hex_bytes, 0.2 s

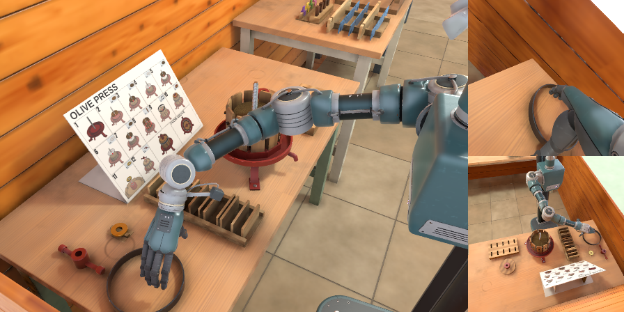R -138 794 515, 1 100 0, -27 0 -96, 96, tips 15 -24 116, 21 118 117, 3 118 118, -12 119 114, -28 116 93. Base. Camera 838, 1 67 75, 100 -1 0

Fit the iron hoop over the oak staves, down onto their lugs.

7A588F8027FB809951000800800800800800800800800800800800800800800800800800800
